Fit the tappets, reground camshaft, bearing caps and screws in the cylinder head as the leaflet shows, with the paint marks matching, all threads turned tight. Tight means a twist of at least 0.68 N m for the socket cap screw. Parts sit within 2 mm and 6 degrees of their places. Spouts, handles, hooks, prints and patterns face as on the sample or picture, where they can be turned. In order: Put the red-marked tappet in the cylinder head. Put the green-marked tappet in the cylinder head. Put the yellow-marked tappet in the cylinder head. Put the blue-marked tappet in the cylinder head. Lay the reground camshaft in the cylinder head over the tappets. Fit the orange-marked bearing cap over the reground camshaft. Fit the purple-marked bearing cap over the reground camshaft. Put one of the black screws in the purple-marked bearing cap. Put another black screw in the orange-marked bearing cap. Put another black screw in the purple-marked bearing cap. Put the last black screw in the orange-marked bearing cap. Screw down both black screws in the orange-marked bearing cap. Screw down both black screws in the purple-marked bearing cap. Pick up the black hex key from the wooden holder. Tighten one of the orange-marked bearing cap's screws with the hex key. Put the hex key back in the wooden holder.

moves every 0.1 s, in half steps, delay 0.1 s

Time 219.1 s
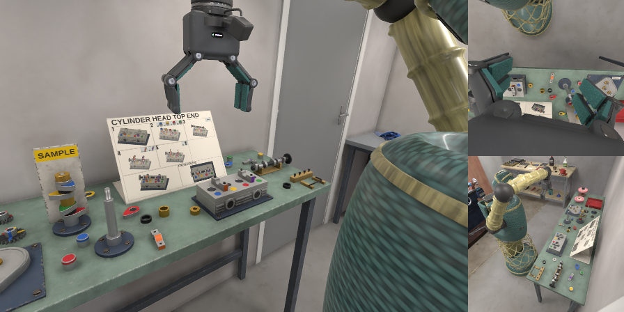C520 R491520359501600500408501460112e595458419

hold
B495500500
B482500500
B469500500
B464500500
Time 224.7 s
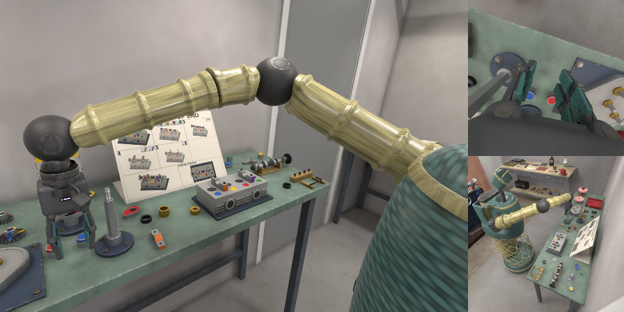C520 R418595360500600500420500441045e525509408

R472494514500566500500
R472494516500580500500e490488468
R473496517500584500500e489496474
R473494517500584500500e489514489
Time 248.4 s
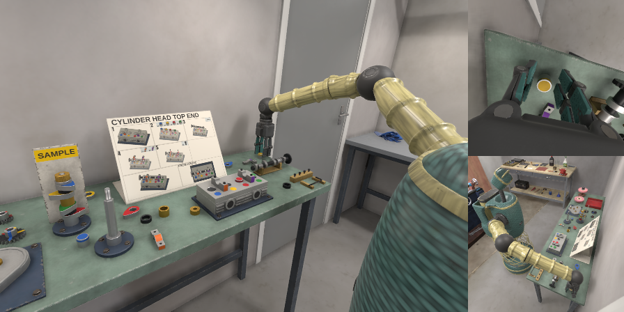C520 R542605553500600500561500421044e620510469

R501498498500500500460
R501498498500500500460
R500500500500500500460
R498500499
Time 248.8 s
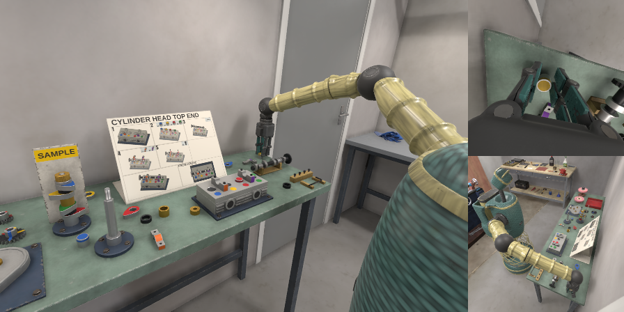C520 R542605553500600500561500421026e620510469

hold
hold
hold
R499472497
R499444493
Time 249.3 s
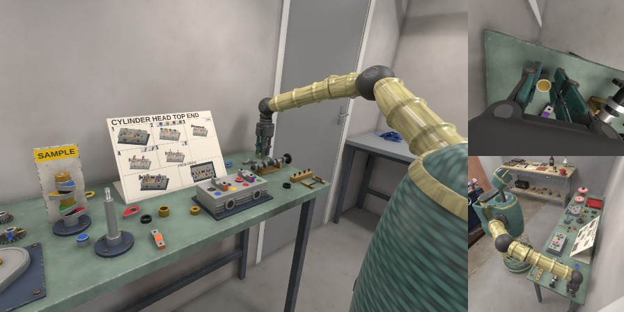C520 R542605553500600500561500421026e620509469

R492420477
R484416456e510446472
R476430434e509440467
R470450416
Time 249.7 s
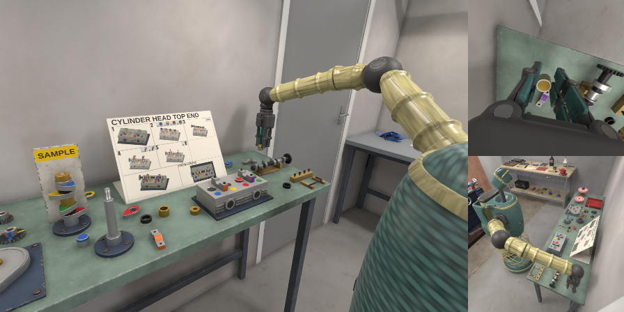C520 R540589546500600500561500421026e622498463

R466470406
R463484402
R464490400
R464490400
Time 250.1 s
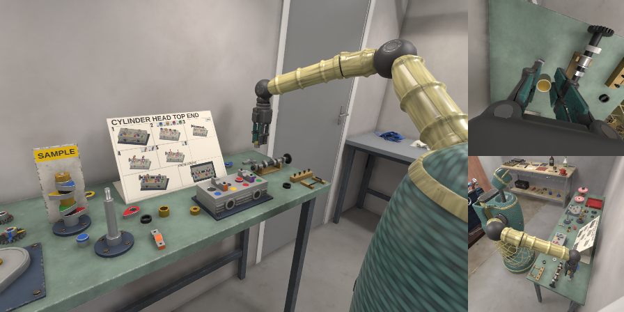C520 R532583526500600501561500421026e624487456

R464490400
R462490400
R462490400
R464490400
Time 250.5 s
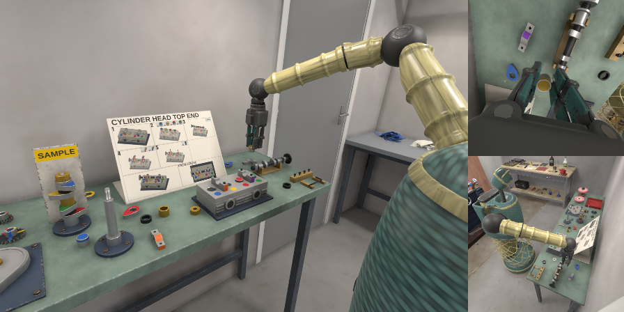C520 R524581504500600501561500421026e623479449

R465490401
R465490401
R464490400
R464490400
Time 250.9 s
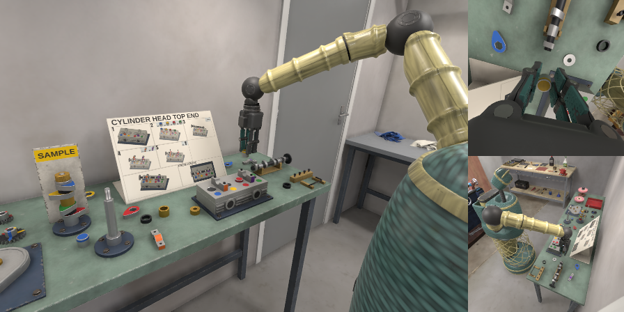C520 R517579482500600501561500421026e619471442

R463490402
R463492402
R465496401e469470461
R465502403e466474462
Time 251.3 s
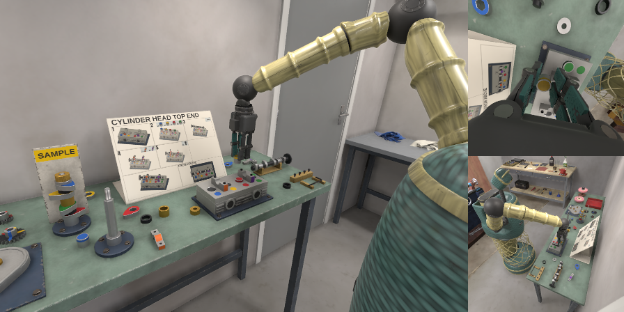C520 R509577463500600501561500421026e614466436

R468516415e464484472
R476530434e464494483
R486538460497498501500e472502495
R494536484e481508505
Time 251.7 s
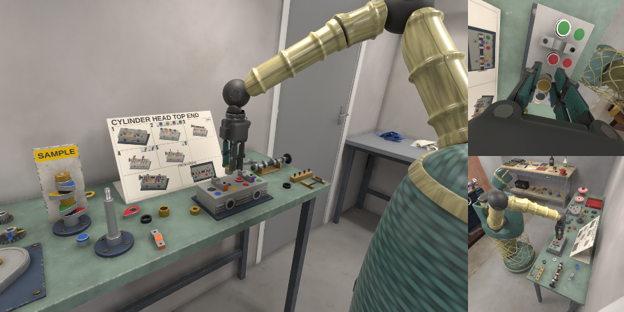C520 R502582443500600501561500421026e604462429

R500524496e491508507
R500510500e497504503
hold
hold
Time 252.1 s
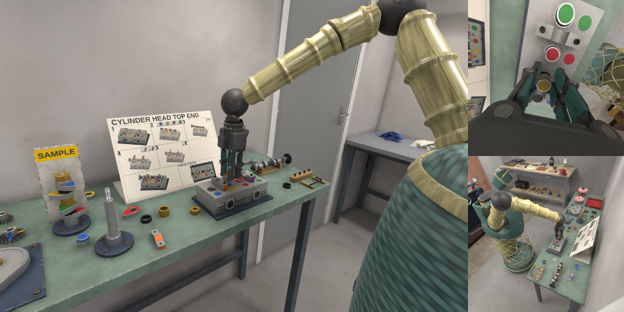C520 R502586442500600500562500421026e602463430

hold
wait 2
R500500500
R500504500
R501508498
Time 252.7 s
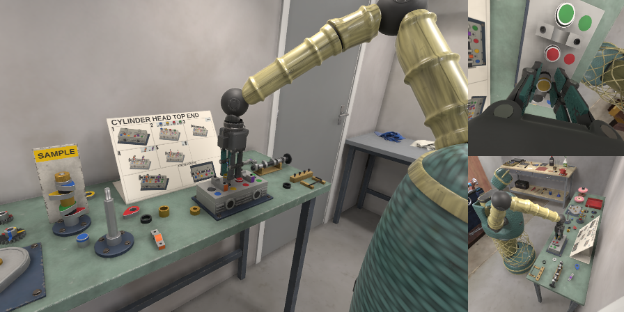C520 R502586442500600500562500421026e602463430

R501510498
R500510500
R500508500
R500508500
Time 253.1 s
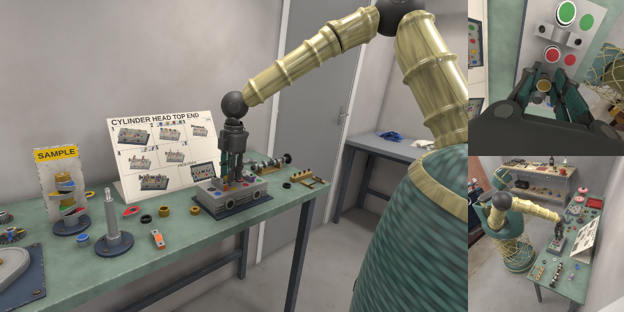C520 R502589442500600500562500421026e601464430

R500510500
R500510500
R500510500
R500510500
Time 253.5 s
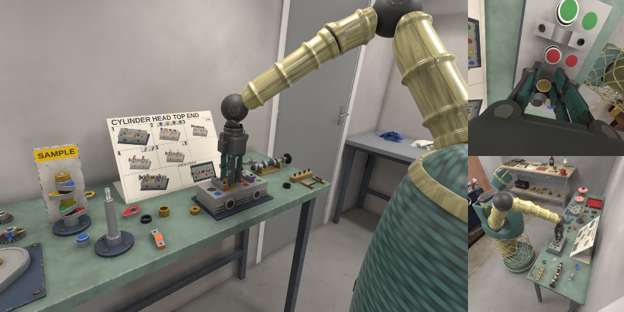C520 R502591442500600500562500421026e600465431

R500510500
R500506500
R500502500
hold
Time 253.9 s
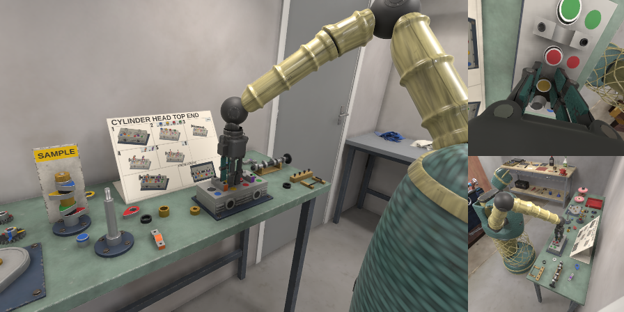C520 R502593442500600500562500421026e599465431

hold
R500500500500500500518
hold
hold
hold
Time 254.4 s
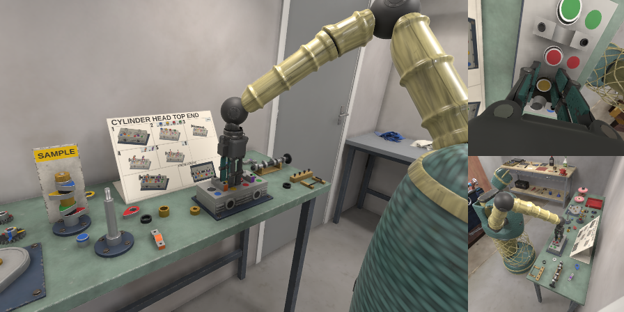C520 R502593442500600500562500421040e599465431

hold
hold
R495474496
R485448489
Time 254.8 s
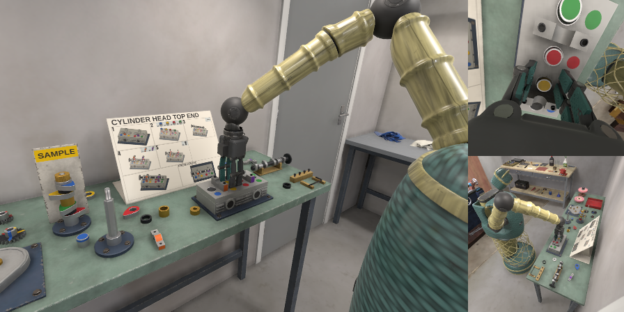C520 R502591442500600500562500421044e600465431

R462438471
R437442454
R421456445
R417470439
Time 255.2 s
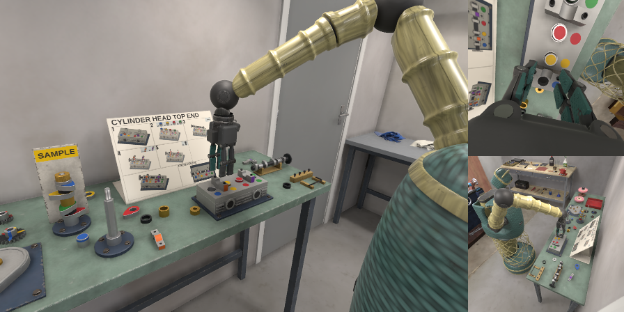C520 R489578434500600500562500421044e594462425

R415476439
R415478439
R413480438
R413480438
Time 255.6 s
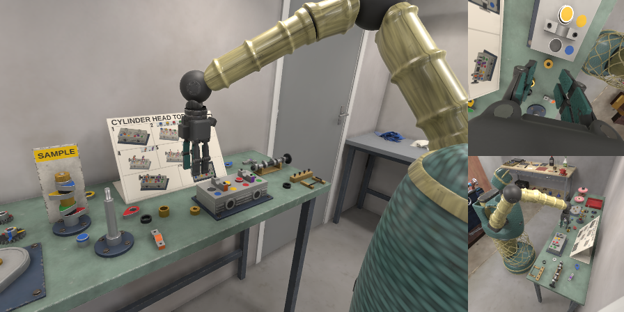C520 R470573420500600500562500421044e578463417

R414478440
R416478441e436524478
R414478440e437534489
R414478440e435532479
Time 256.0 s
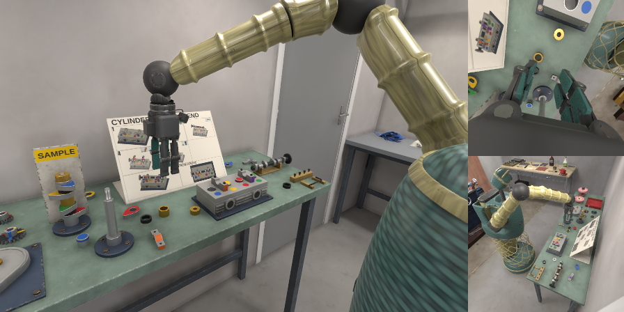C520 R451568407501600500562500421044e563468411

R415480439e433530468
R414478436e432542480
R414478440e432548482
R415482445e429556483
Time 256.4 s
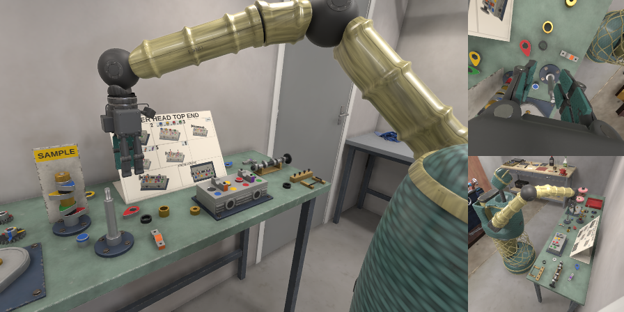C520 R434564395501600500562500421044e552474407

R414488440e426568484
R416498441e425570477
R425530447e430568471
R440562458e437574485
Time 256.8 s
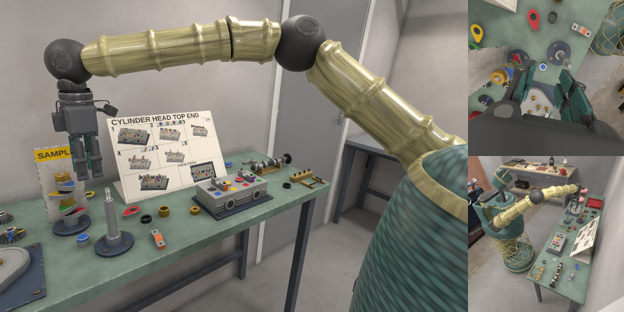C520 R414564381501600500562500421044e531492400

R462588476e455568503
R482600490499502502500
R496598498
R501588498
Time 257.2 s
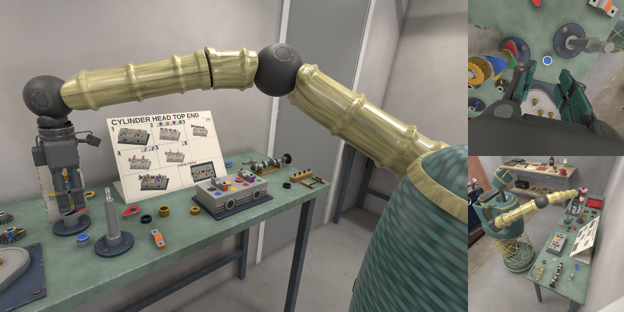C520 R408582378500600500561500421044e525503400

R500568500
R499548502
R502524501
R503508499
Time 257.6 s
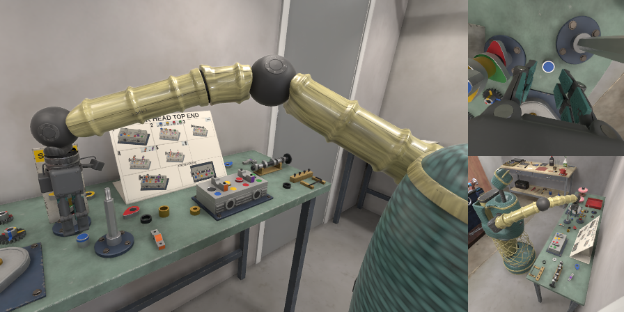C520 R408596378500600500561500421044e522509403

hold
hold
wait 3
R497514497
R494530493
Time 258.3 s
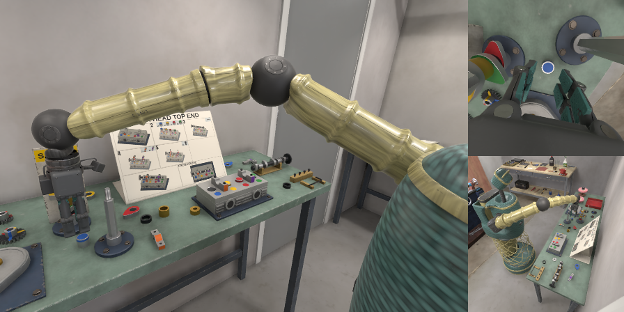C520 R408596378500600500561500421044e522510403

R496536494
R499532497
R500526500
R500518500
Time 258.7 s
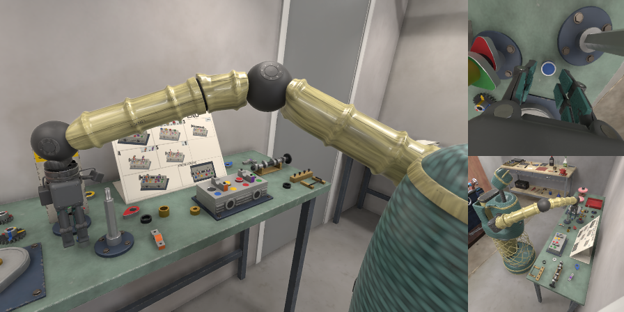C520 R408604377500600500561500421044e520513402

R500508500
hold
hold
hold
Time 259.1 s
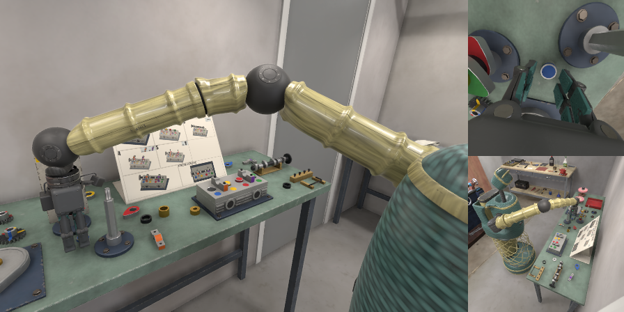C520 R408605377500600500561500421044e520514403

R500500500500500500460
R500500500500500500460
R500500500500500500460
R500500500500500500469
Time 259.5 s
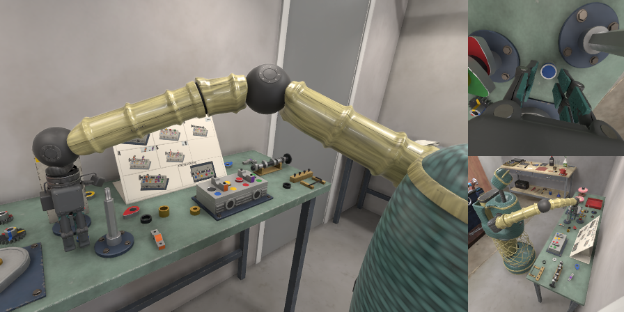C520 R407605377500600500561500421027e520514403

hold
hold
R500472500
R500442500
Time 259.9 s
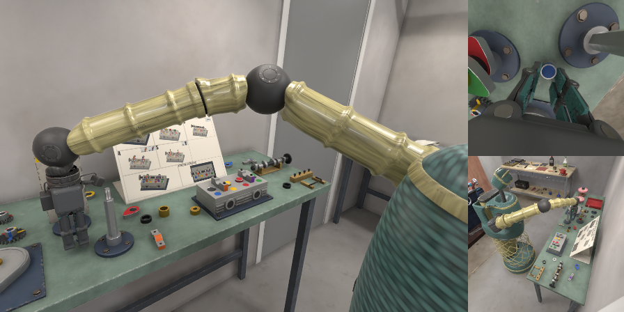C520 R407605377500600500561500421026e520513402

R502414501
R503402499
R501394498
R503396499
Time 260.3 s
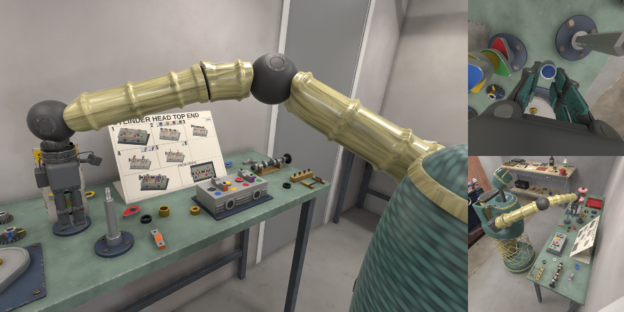C520 R408585377500600500561500421026e524504401

R508398506
R522404516
R545426532
R569456548
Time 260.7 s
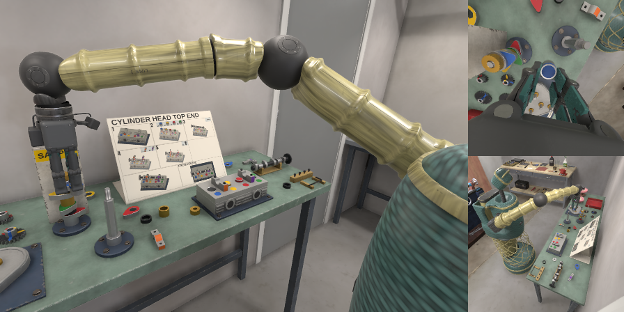C520 R411564379500600500561500421026e531494402

R581490555
R585516557
R585528557
R585530557
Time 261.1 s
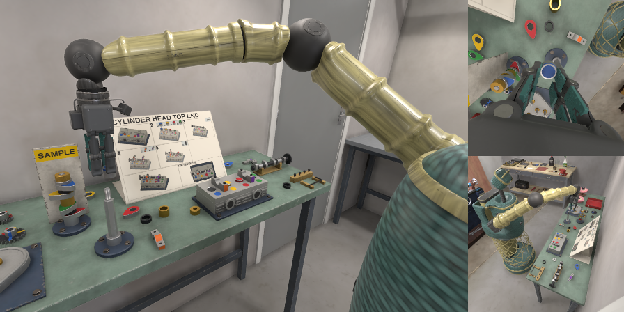C520 R426562389499600500561501421026e544487413

R584530559501500498500
R584528559
R583530556
R583530556
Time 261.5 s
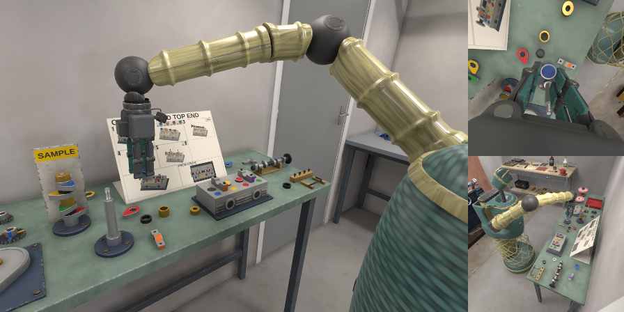C520 R448570404499600500561501421026e564482430

R585530557
R583528556
R583528556
R581530555
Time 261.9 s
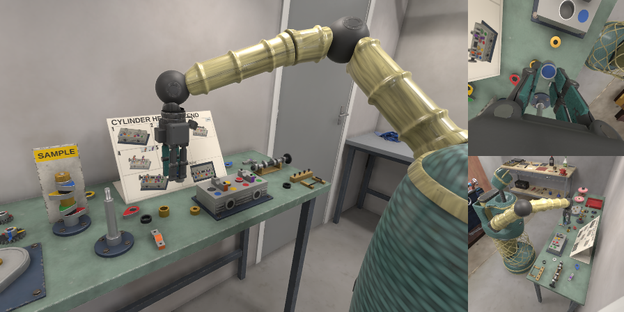C520 R466577416499600500561500421026e581481440

R574530552
R564530544
R547528533
R529524519
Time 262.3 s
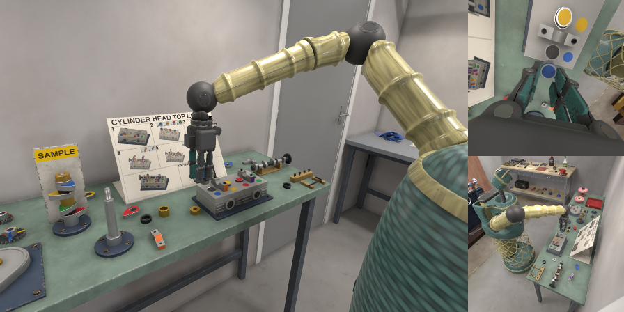C520 R482584427500600500561500421026e593483446

R512516507
hold
R500500500
hold
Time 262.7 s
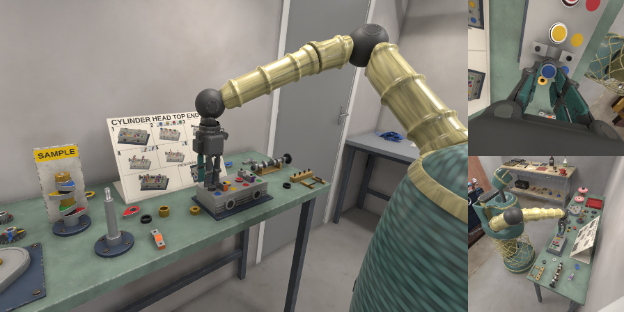C520 R485586429500600500561500421026e594483447

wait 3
R498502499
R499506497
R499508497
R498508499
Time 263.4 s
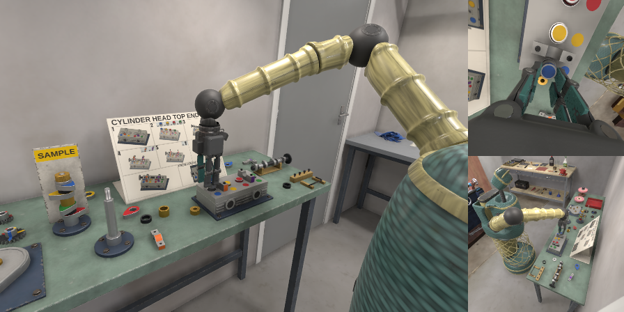C520 R484587428500600500561500421026e594484447

R500510500
R500510500
R501510498
R501508498
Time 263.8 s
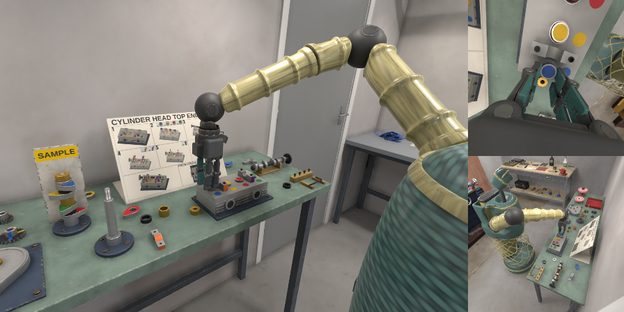C520 R484589429500600500561500421026e593484448

R500510500
R500510500
R500510500
R500510500
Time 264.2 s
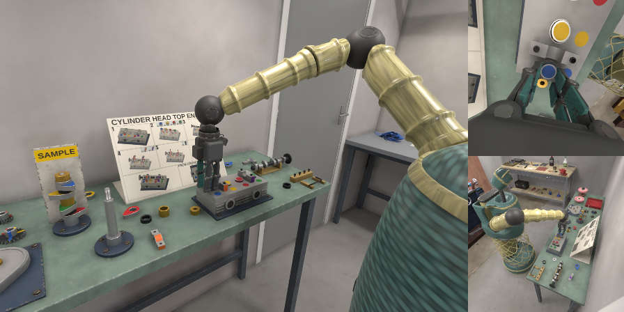C520 R484592428500600500561500421026e592485448

R500506500
hold
hold
R500500500500500500518
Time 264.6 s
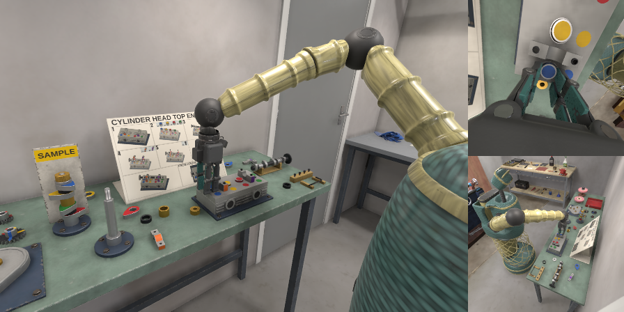C520 R484593428500600500561500421026e592485448

hold
hold
hold
hold
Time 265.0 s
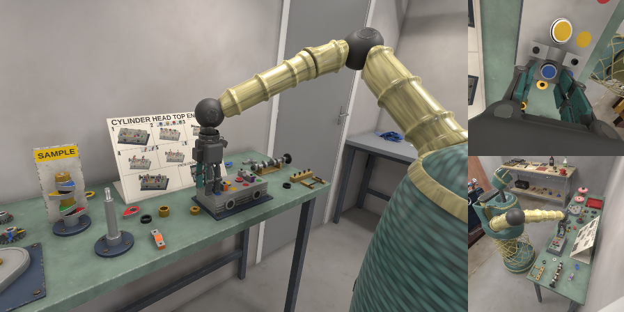C520 R484593429500600500561500421044e592485448

hold
R504472502500500500506
R507446509
R524438532
R542448556
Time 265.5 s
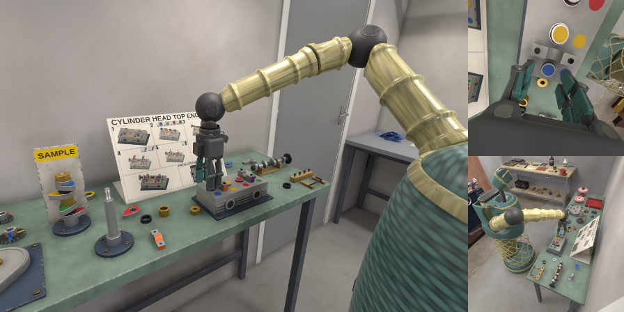C520 R486585430500600500561500421050e598483448

R554470574500498500500e572506526
R561492582e572516530
R562506584e568520528
R560510584e565522525
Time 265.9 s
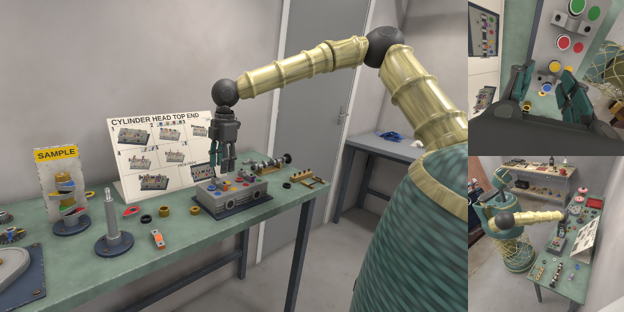C520 R496580444500600500562500421050e610484452

R560510584e564524524
R562510584503500499500e562524522
R560510584
R560510584
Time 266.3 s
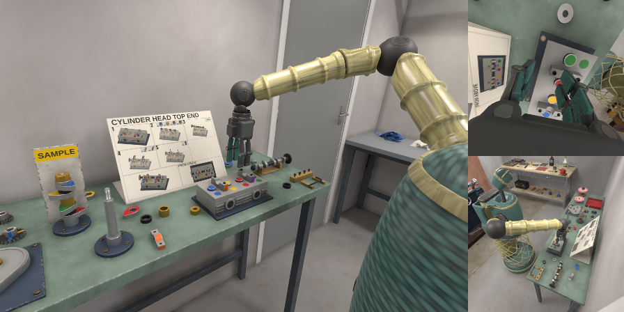C520 R512583465500600500562500421050e628491459

R560510584
R560510584
R560510584
R560510584
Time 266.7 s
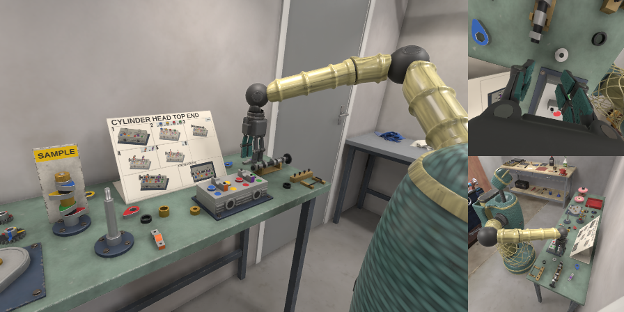C520 R525585484500600500562500421050e641496462

R560510584
R559512581e545532512
R556518573
R547524563
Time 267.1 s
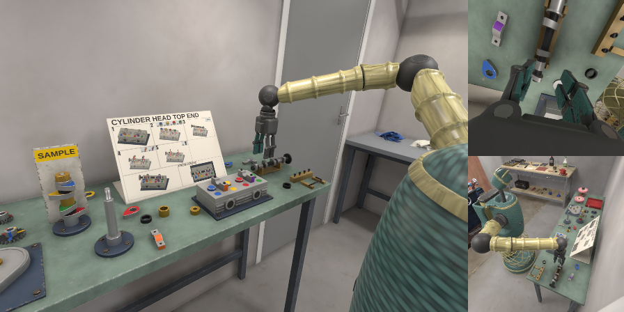C520 R537587500500600500562500421050e648501464

R530528543
R515528521
R505516509
R501506503
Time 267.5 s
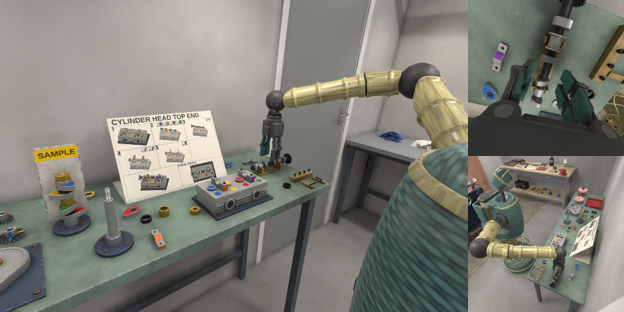C520 R545594511500600500562500421050e652507466

hold
R499500497
hold
hold
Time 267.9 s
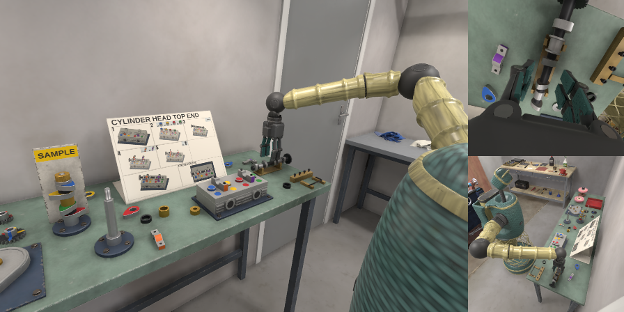C520 R545594511500600500562500421050e652507466

hold
R499512497
R498526495
R498534495
R499532497
